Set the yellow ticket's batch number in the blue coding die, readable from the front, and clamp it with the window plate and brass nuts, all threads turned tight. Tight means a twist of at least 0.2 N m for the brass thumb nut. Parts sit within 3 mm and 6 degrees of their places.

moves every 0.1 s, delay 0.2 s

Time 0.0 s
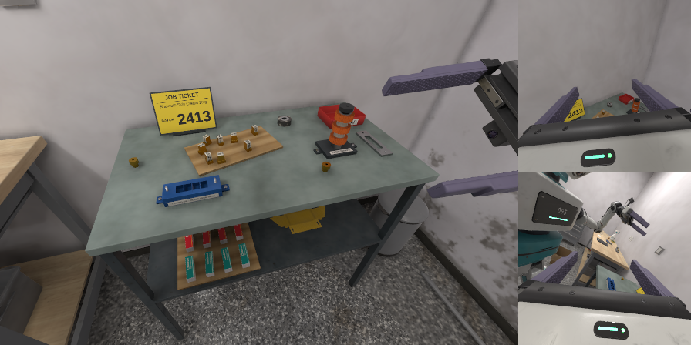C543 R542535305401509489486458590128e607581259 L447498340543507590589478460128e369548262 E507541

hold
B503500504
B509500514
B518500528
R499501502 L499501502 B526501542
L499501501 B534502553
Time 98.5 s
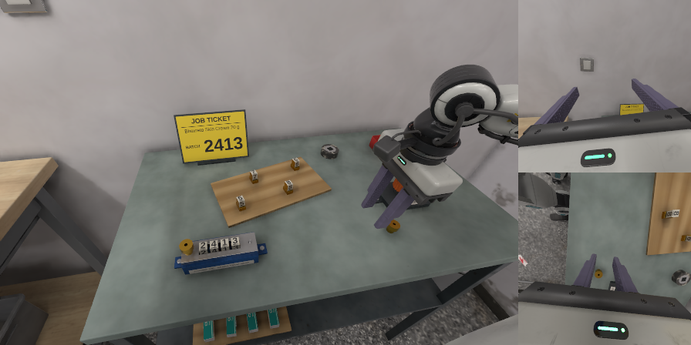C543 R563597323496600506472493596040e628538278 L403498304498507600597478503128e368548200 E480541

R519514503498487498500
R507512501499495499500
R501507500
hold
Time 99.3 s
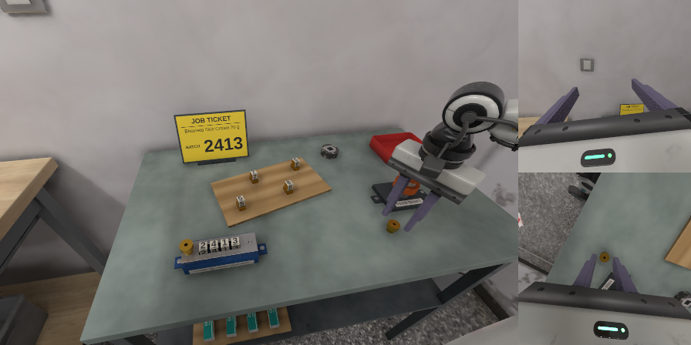C543 R577605326500600500442500581040e630538273 L403498304498507600597478504128e368548200 E480541

R500500500
R499503500
R499505500
R500509499
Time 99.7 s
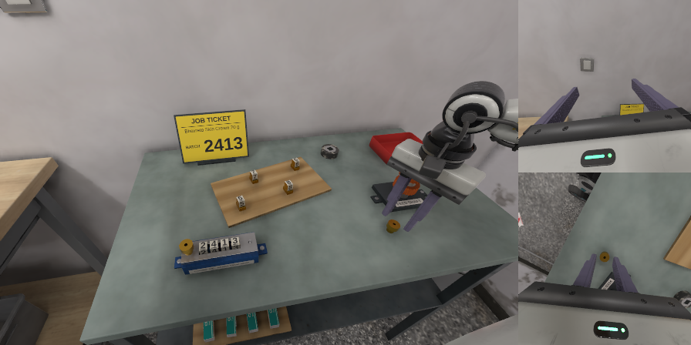C543 R577604326500600500442500581040e630538273 L403498304498507600597478504128e368548200 E480541

R500512499
R500510499
R500506500
R500503500
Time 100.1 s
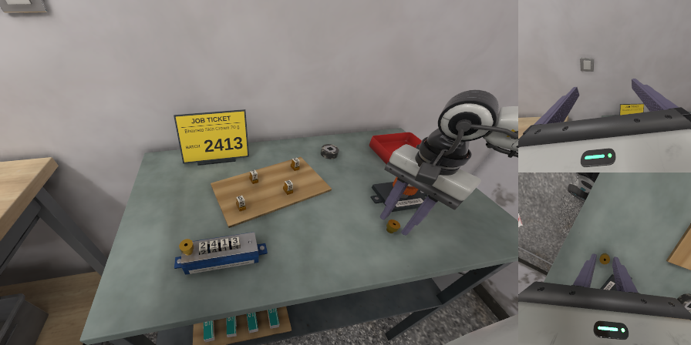C543 R577608325500600500442500581040e630538273 L403498304498507600597478504128e368548200 E480541

hold
hold
R500500500500500500460
hold
hold
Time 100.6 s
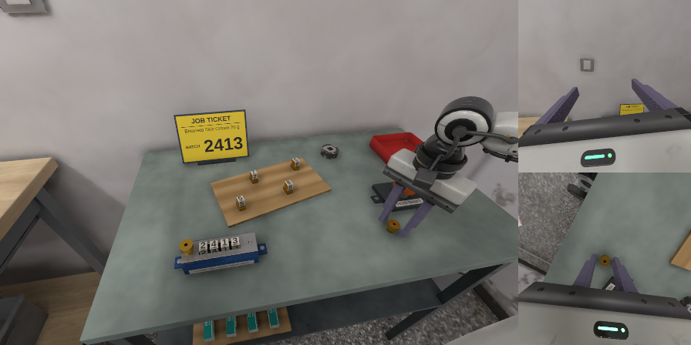C543 R577610325500600500442500581040e630538273 L403498304498507600597478504128e368548200 E480541

hold
R500499500
R500493500
R498485500500498500500
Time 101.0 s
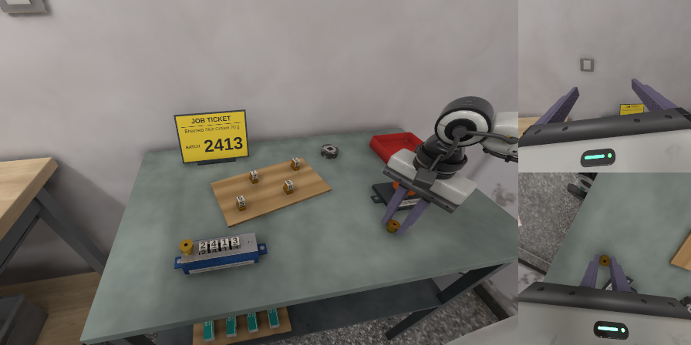C543 R577610325500600500442500581025e630538273 L403498304498507600597478504128e368548200 E480541

R490475498502493500500
R481468497504486501500
R470472495506477501500
R461480494507470500500
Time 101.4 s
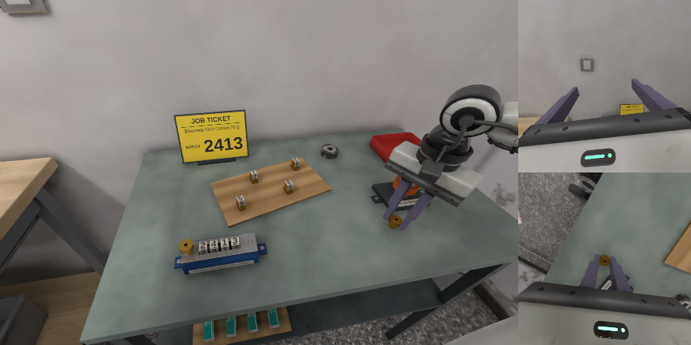C543 R576605325500600500439500580025e630538273 L403498304498507600597478504128e367548200 E480541

R458489493508468499500
R457494493508468499500e488496523 Le500500501
R457497493507468498500e482495528
R456497493506467496500e478494533
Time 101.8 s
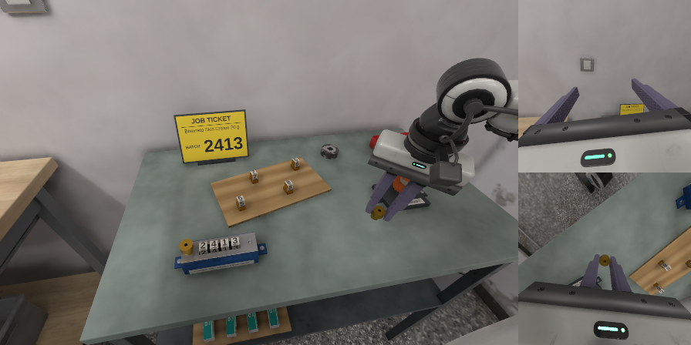C543 R559594322497599512411492546025e627538280 L403498304498507600597478504128e368548200 E480541

R456498493504467495500
R456497493503467495500
R456497493501467495500
R456497493499468494500
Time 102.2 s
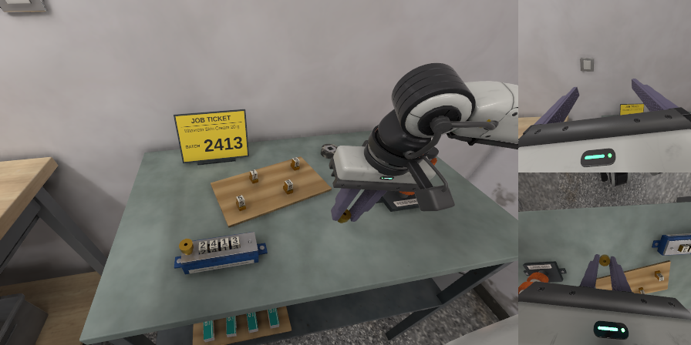C543 R540592319495598519400496496025e617535294 L403498304498507600597478504128e368548200 E480541

R457498493497468494500
R457498493496468494500
R457498492495467495500e454494522
R458500493494468495500e453494518
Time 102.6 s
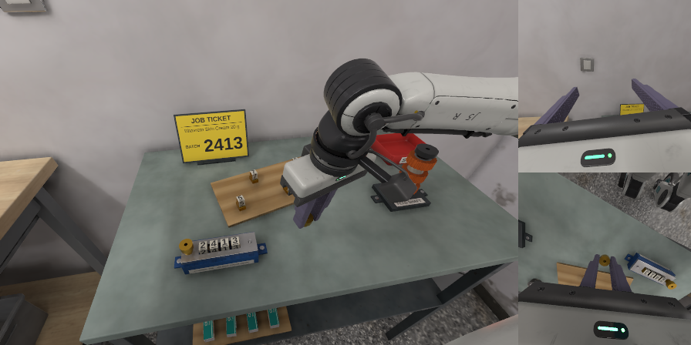C543 R521591316496599515415504448025e598532310 L403498304498507600597478504128e368548200 E480541

R460503494493469496500
R463507494494472497500
R476511496496482499500
R490512499499492500500
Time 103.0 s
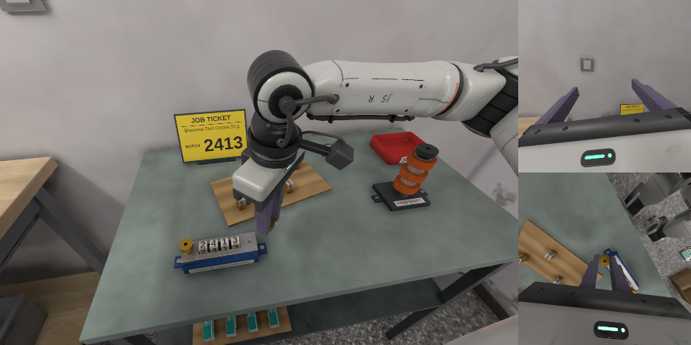C543 R502591313499600504450503413025e577531319 L403498304498507600597478504128e368547201 E480541

R498509500500497501500
R500506499
R500503500
hold
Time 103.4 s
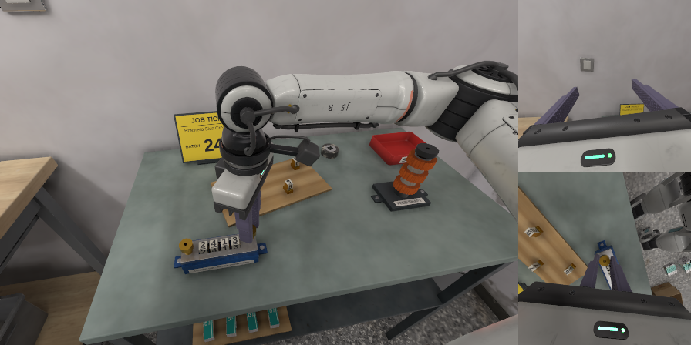C543 R495596312500600500466500406025e569533320 L403498304498507600597478504128e368548201 E480541

hold
hold
R500501500
R500503500500501500500
R500504500
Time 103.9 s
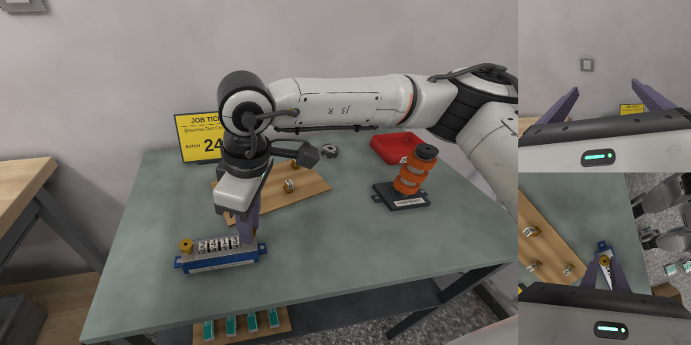C543 R495597312500600500467500406025e569534320 L403498304498507600597478504128e368548201 E480541

R500504500
R500503500
R500502500
hold
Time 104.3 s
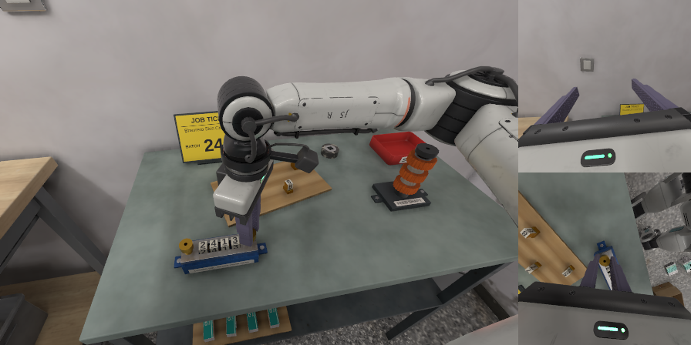C543 R495599312500600500466500406025e569535320 L403498304498507600597478504128e368548201 E480541

hold
R500501500500522500500
R500501500500544500500
R500500500500551500500
R500500500500551500500
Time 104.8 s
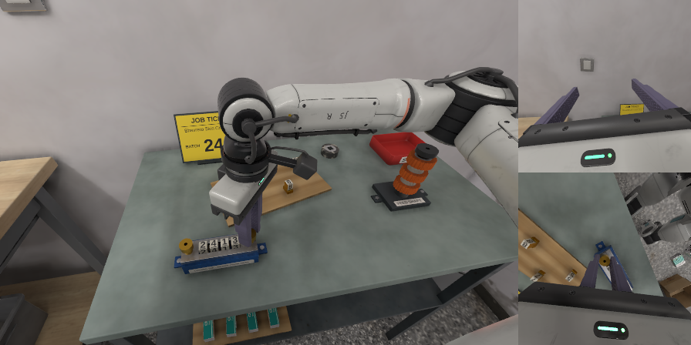C543 R495599312500600500445500416025e569535320 L403498304498507600597478504128e368548201 E480541

R500500500500552500500e501496500
R500500500500552501500
R500500500500552501500
R500500500500551501500
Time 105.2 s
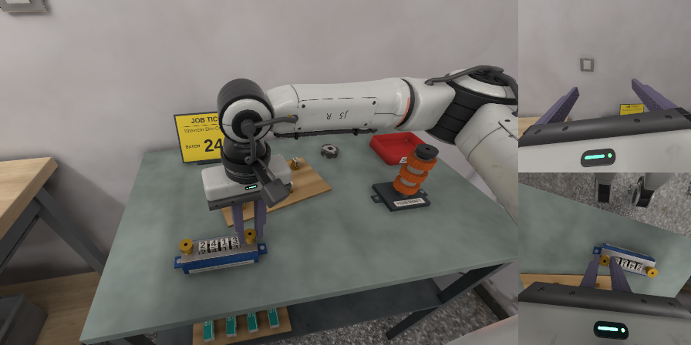C543 R495599312500600500402500480025e569534320 L403498304498507600597478504128e368548200 E480541

R500500500500551501500
R500500500500552501500e501495499
R500500500500552501500 Le500499499
R500500500500552501500
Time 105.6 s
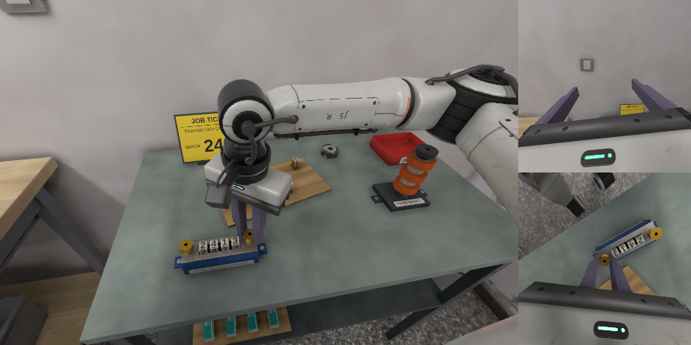C543 R495599312500600500417500555025e569534320 L403498304498507600597478504128e368548200 E480541

R500500500500552501500
R500500500500552501500
R500500500500552501500
R500500500500551501500
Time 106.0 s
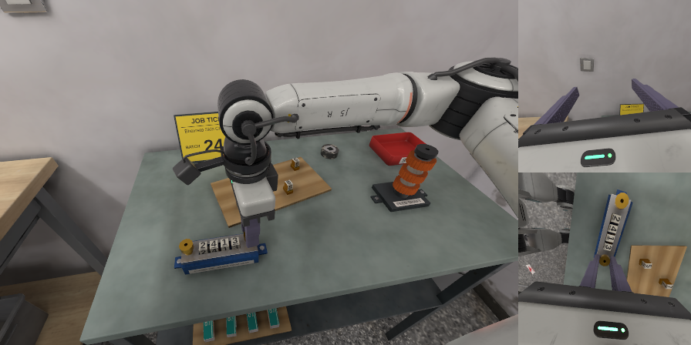C543 R495599312500600500472500596025e570532320 L403498304498507600597478504128e368548200 E480541

R500500500500551501500
R500500500500552500500
R500500500500552500500
R500500500500552500500
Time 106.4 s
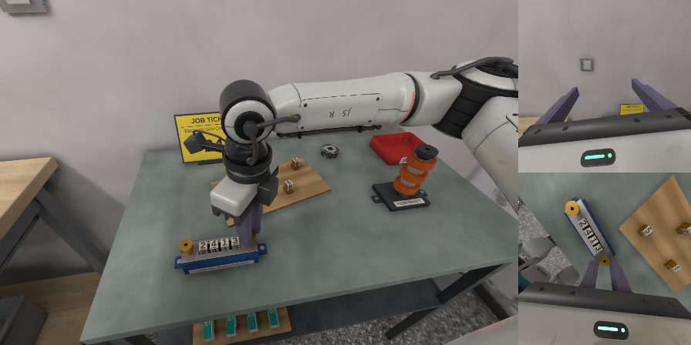C543 R495599312500600500556500583025e570532320 L403498304498507600597478504128e368547200 E480541

R500500500499552500500e500496500
R500500500499552501500
R500500500500552500500
R500500500500552500500
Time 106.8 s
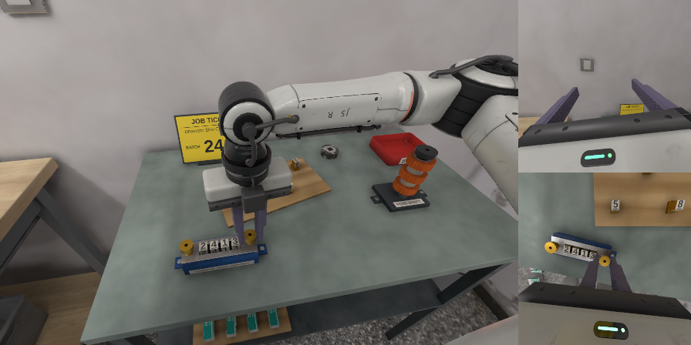C543 R495600312500600500598500518025e570531320 L403499304498507600597477504128e368548199 E480541

R500500500500552501500e501495499
R500500500500551500500
R500500500500551500500
R500500500500548501500
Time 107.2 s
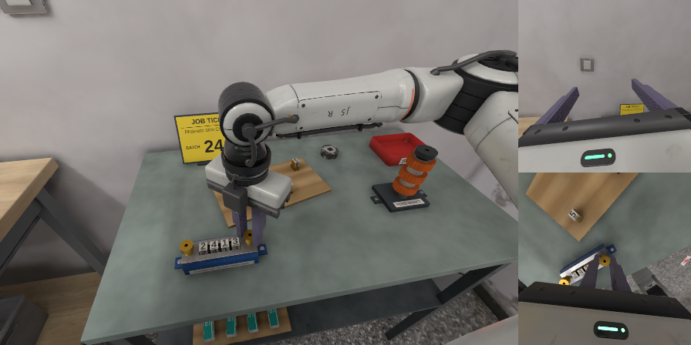C543 R495600312500600500587500450025e570530320 L403499304498507600597478504128e368548199 E480541

R500500500500530500500
R500500500500511500500
hold
hold
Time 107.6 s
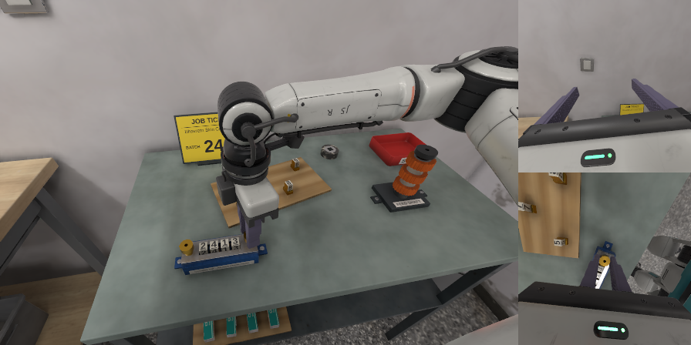C543 R495600312500600500538500408025e569529320 L403499304498507600597478504128e368548199 E480541

R500500500500500500510
R500500500500500500508
hold
hold
R500500500500496500500
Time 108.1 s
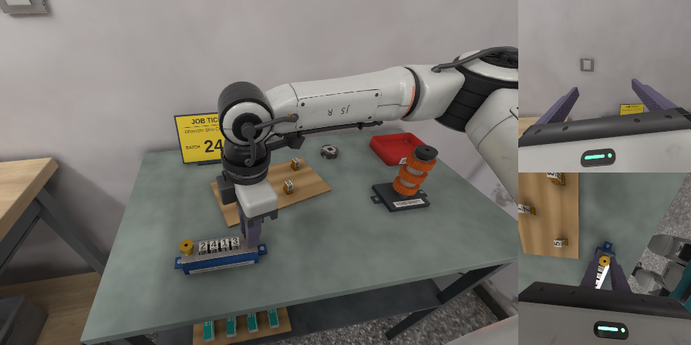C543 R495600312500600500537500407025e569529320 L403499304498507600597478504128e368548199 E480541

R500500500500478500500
R500500500500459500500e502501500
R500500500500450500500
R500500500500449500500
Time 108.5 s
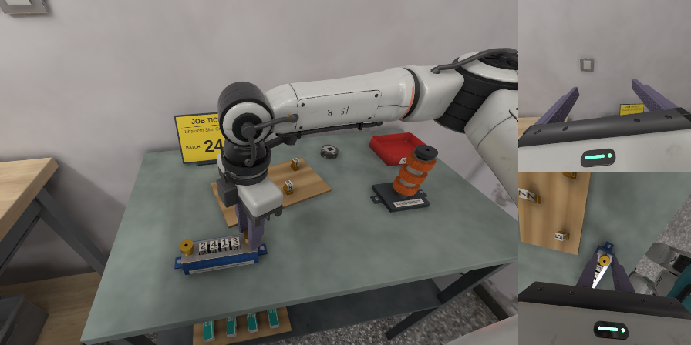C543 R495600312500600500558500419033e569529320 L403499304498507600597478504128e368548199 E480541

R500500501500449500500
R501500501500449500500
R500500500501449500500e500500500
R500500499501449500500
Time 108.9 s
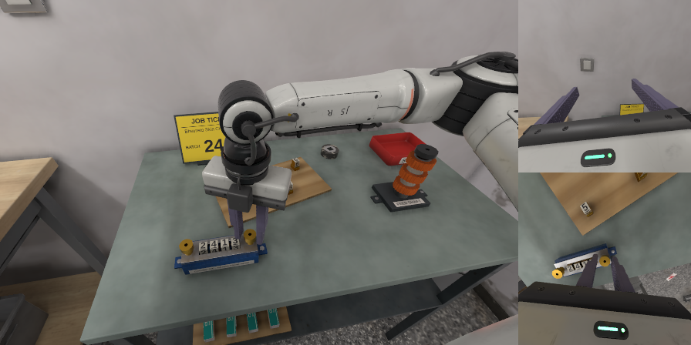C543 R495600312500600500596500473033e570530320 L403498304498507600597478504128e368548200 E480541

R500500499500448500500
R500500500500448500500
R500500501500449500500
R500500500500449500500
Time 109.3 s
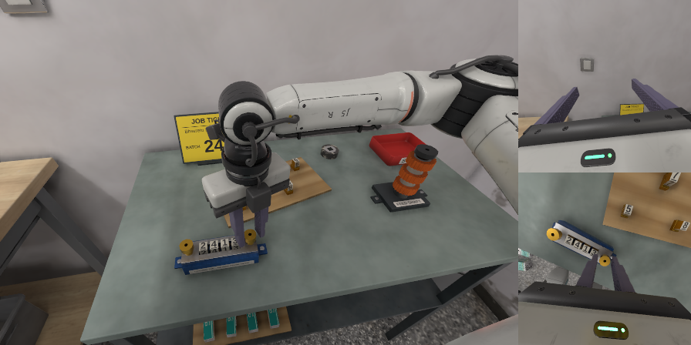C543 R495600312500600500581500558033e570531320 L403498304498507600597478504128e368548200 E480541

R500500500500449500500
R500500500500449500500e499500500
R500500500500449500500
R500500500501449500500
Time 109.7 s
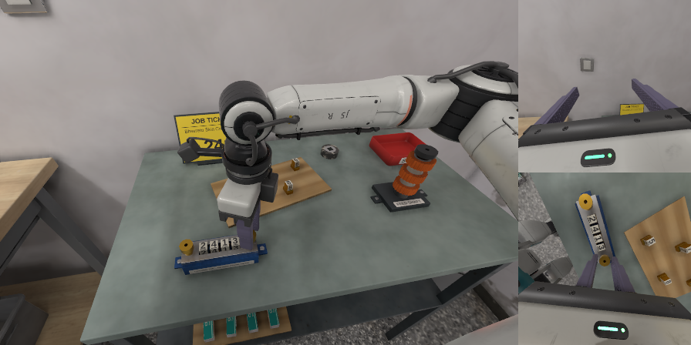C543 R495600312500600500526500596033e570533320 L403498304498507600597478504128e368548200 E480541

R500500500501449500500
R500500500500449499500
R500500500500449499500
R500500500500448500500
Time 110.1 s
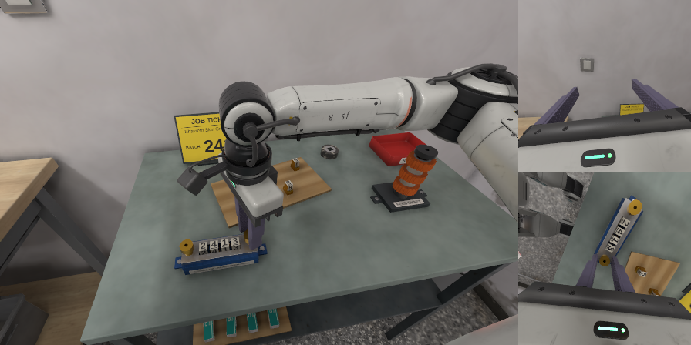C543 R495600312500600500443500582033e570534320 L403499304498507600597478504128e368548199 E480541

R500500500500448500500e502500500
R500500500500449500500
R500500500500449500500
R500500500500449499500
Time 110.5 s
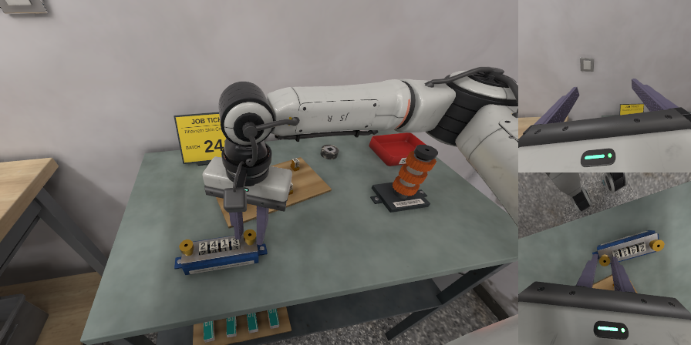C543 R495600312500600500401500517033e570535320 L403499304498507600597478504128e368548199 E480541

R500500500501449499500
R500500500500449500500
R500500500500449500500
R500500500500452500500e500499500
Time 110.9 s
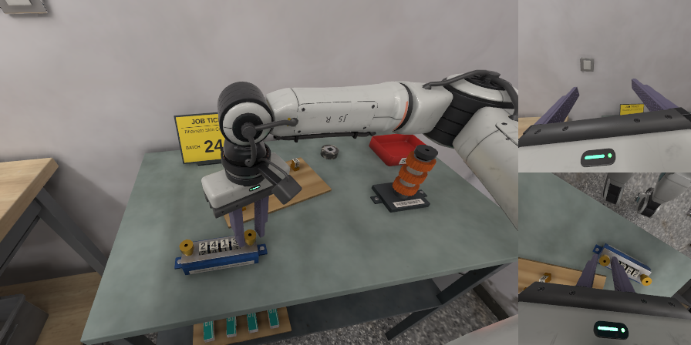C543 R495600312500600500418500442033e569536320 L403499304498507600597478504128e368548199 E480541

R500500500500470500500
hold
R500500500500499500500
hold
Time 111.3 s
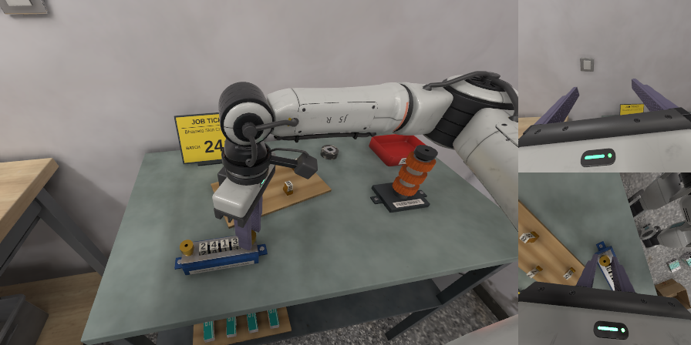C543 R495600312500600500461500408033e570536320 L403499304498507600597478504128e368548199 E480541

R500500500500500500467
hold
hold
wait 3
R500500500500504500500
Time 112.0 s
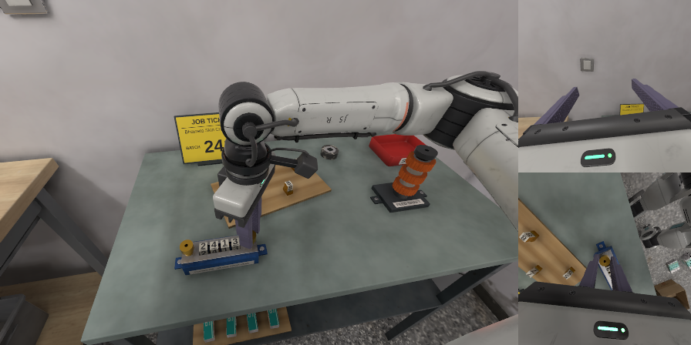C543 R495600312500600500461500408025e570536320 L403499304498507600597478504128e368548199 E480541

R500500500500522500500
R500500500500541500500
R500500500500549500500
R500500500500551500500
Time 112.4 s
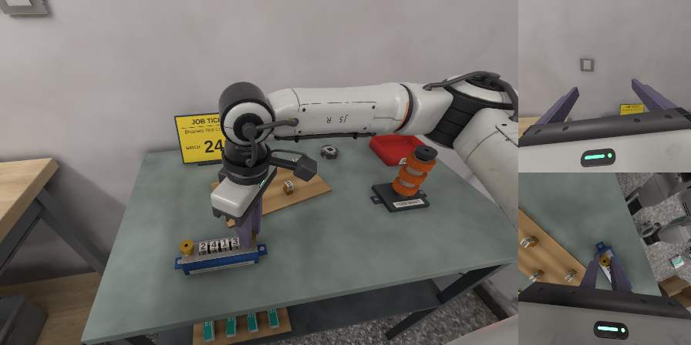C543 R495600312500600500448500414025e570536320 L403499304498507600597478504128e368548199 E480541

R500500500500552500500e501496500
R500500500500551500500 Le500502504
R500500500500551500500
R500500500500552500500e502497500
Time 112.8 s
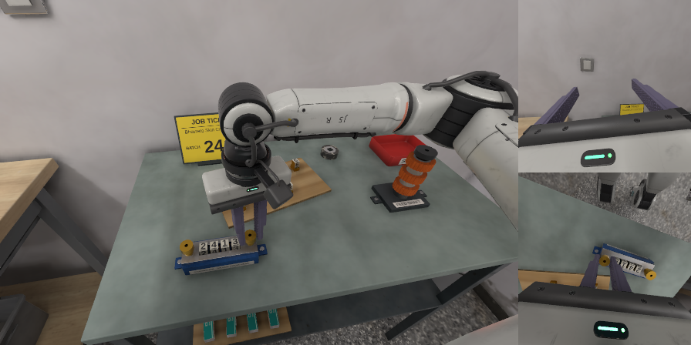C543 R495600312500600500406500465025e570535320 L403499304498507600597478504128e368548199 E480541

R500500500500551501500
R500500500500551500500
R500500500500552500500
R500500500500551501500e501495499
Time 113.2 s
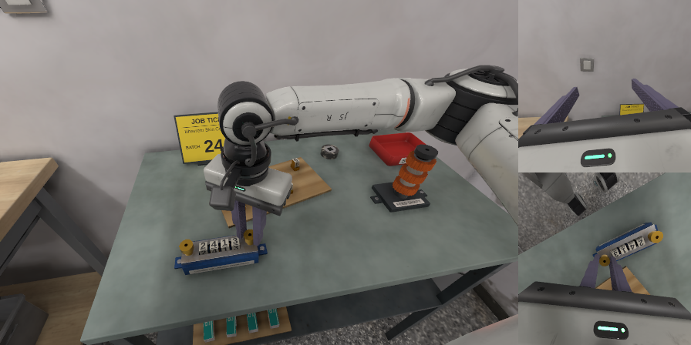C543 R495600312500600500413500550025e570534320 L403499304498507600597478504128e368548200 E480541

R500500500500551501500
R500500500500552500500
R500500500500552500500
R500500500500551501500
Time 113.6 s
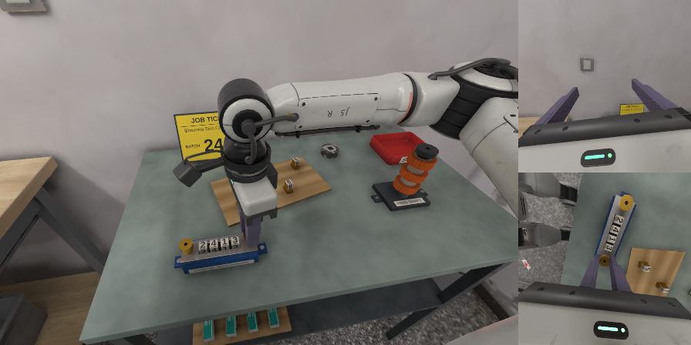C543 R495599312500600500465500594025e570532320 L403498304498507600597478504128e368548200 E480541

R500500500500551500500
R500500500500551500500
R500500500500551500500
R500500500500551500500e501496500
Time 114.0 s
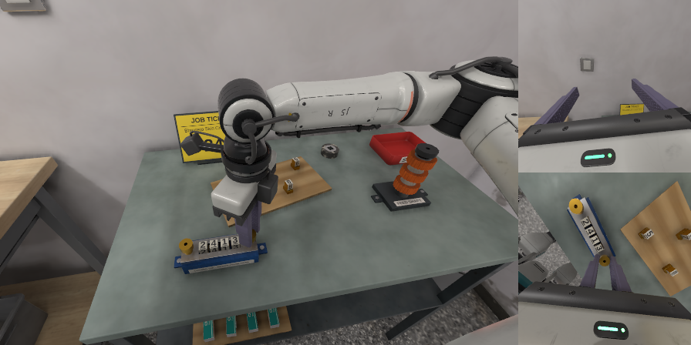C543 R495599312500600500550500586025e570532320 L403498304498507600597478504128e368547200 E480541

R500500500500552500500
R500500500500552500500
R500500500500551501500
R500500500500551501500e501495499
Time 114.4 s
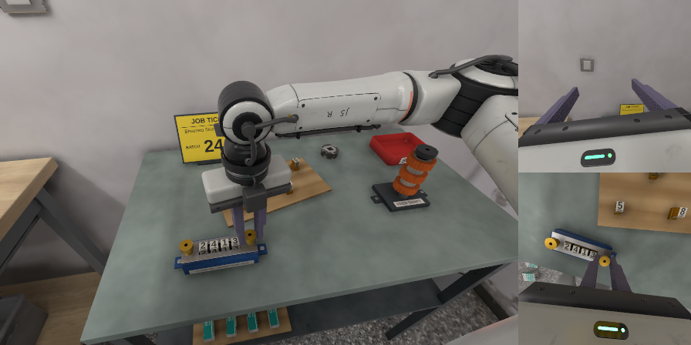C543 R495600312500600500597500525025e569531320 L403498304498507600597478504128e368548200 E480541

R500500500500551500500
R500500500500551500500
R500500500500552501500
R500500500500548501500
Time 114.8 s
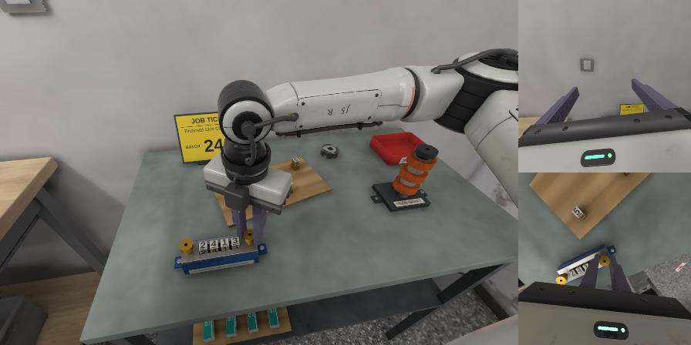C543 R495599312500600500586500450025e569529320 L403498304498507600597478504128e368548200 E480541

R500500500500529500500
R500500500500510500500
hold
hold
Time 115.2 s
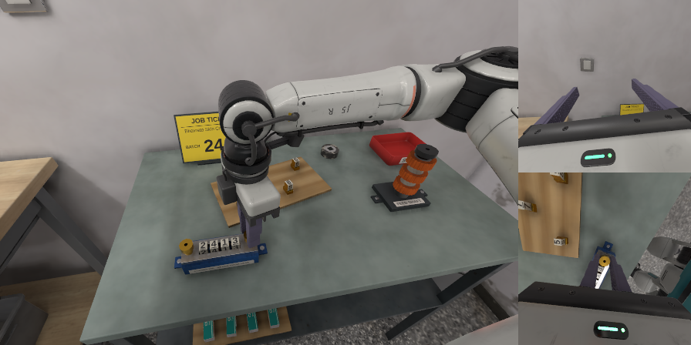C543 R495600312500600500541500409025e570529320 L403498304498507600597478504128e368548200 E480541

R500500500500500500510
R500500500500500500508
hold
hold
R500500500500496500500
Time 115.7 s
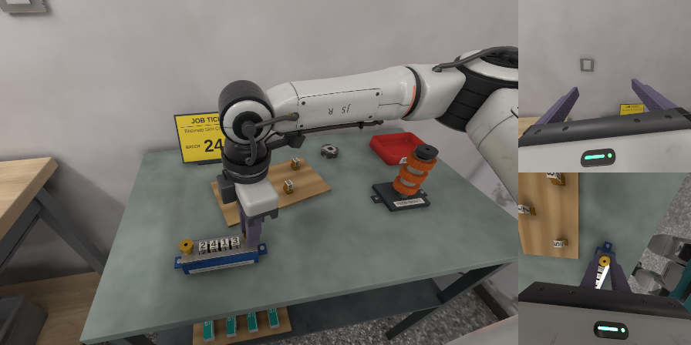C543 R495600312500600500537500407025e570529320 L403498304498507600597478504128e368548200 E480541

R500500500500478500500
R500500500500459500500e500499500
R500500500500451500500
R500500500501449500500
